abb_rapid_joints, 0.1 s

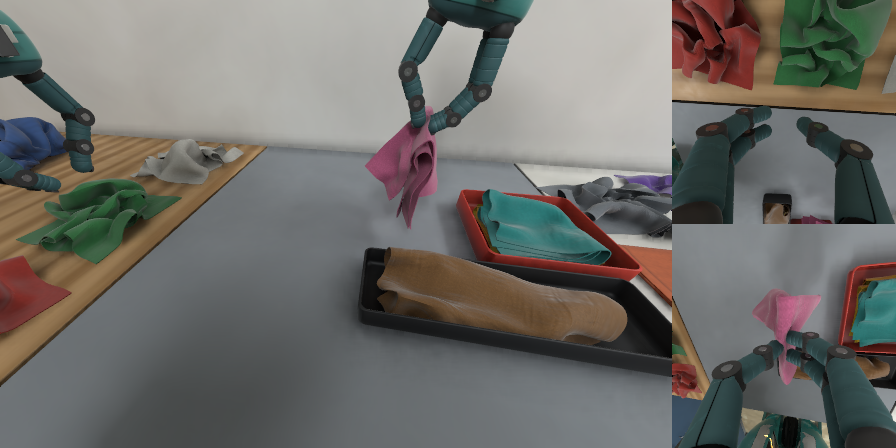R joints 89 37 -65 80 -87 85 -31, 515 -26 172, -1 20 -98, 2 -98 -20, 0, tips 0 -9 146, 12 9 147, -12 7 146. L joints 83 95 -84 119 -84 72 43, 369 369 133, 0 -1 -100, 100 4 0, 27, tips 0 23 146, 12 -22 146, -12 -21 146. Torso joints 481. Base. Head 12 38. Camera 193 18 248, 77 16 -62, 21 -98 0
T_ROB_R: MoveAbsJ [89.3,37.1,-65.1,79.6,-87.5,85.2,-31.4], vmax, fine, tool0;
T_ROB_R: g_MoveTo 0.3;
T_ROB_R: Set_thumb [0.0,-9.1,145.8];
T_ROB_R: Set_index [11.5,9.1,146.5];
T_ROB_R: Set_middle [-11.5,7.5,146.5];
T_ROB_L: MoveAbsJ [83.0,95.1,-84.3,119.2,-84.1,71.9,43.5], vmax, fine, tool0;
T_ROB_L: g_MoveTo 27.1;
T_ROB_L: Set_thumb [0.0,22.8,145.5];
T_ROB_L: Set_index [11.5,-21.5,146.4];
T_ROB_L: Set_middle [-11.5,-21.2,146.5];
Set_torso [480.6];
Set_base [0.0,0.0,0.0];
Set_head [12.1,38.0];

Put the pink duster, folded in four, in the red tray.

T_ROB_R: MoveAbsJ [87.4,40.3,-64.1,81.5,-86.8,84.2,-33.3], vmax, fine, tool0;
T_ROB_R: g_MoveTo 0.0;
T_ROB_R: Set_thumb [0.0,7.1,138.0];
T_ROB_R: Set_index [11.5,-3.2,141.0];
T_ROB_R: Set_middle [-11.5,-4.3,141.5];
T_ROB_L: g_MoveTo 27.7;
T_ROB_L: Set_thumb [0.0,23.6,145.6];
T_ROB_L: Set_middle [-11.5,-21.3,146.4];
